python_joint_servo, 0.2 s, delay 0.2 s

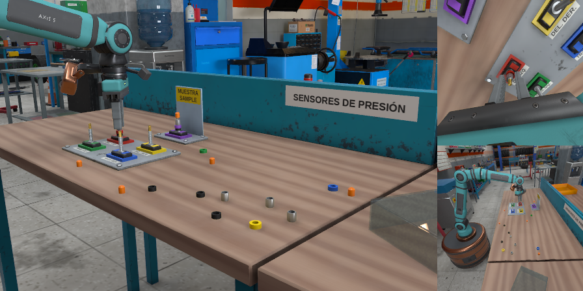R joints -26 16 88 0 75 -132, 742 330 58, 0 0 -100, -38 -93 0, 21. Camera 543 -873 296, 36 90 -25, 92 -38 -2
arm.servo_j([-0.452, 0.285, 1.536, -0.001, 1.314, -2.305])
arm.gripper.move(0.021)

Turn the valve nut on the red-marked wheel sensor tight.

arm.servo_j([-0.452, 0.287, 1.535, -0.002, 1.315, -2.304])
arm.gripper.move(0.004)
